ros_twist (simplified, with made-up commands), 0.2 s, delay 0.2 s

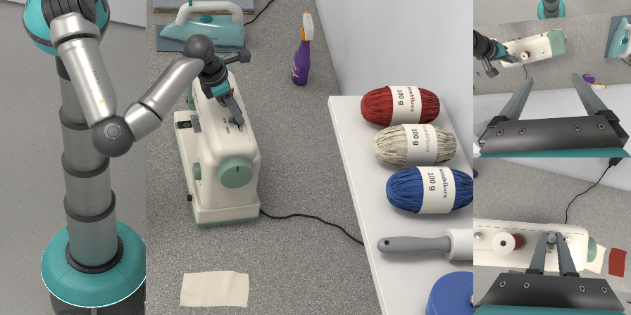R 402 -224 306, 46 5 -89, 13 -99 0, 18. L 400 -26 571, 0 0 -100, 0 100 0, 80. Camera 197 -1517 1472, 11 70 -71, 99 -8 8

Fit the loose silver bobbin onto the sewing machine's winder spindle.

right_twist: {linear: {x: 0.000, y: 0.000, z: 0.000}, angular: {x: 0.00, y: -0.01, z: 0.00}}
right_gripper: {position: 0.031}
left_twist: {linear: {x: 0.000, y: 0.000, z: 0.000}, angular: {x: 0.00, y: 0.00, z: 0.00}}
left_gripper: {position: 0.080}
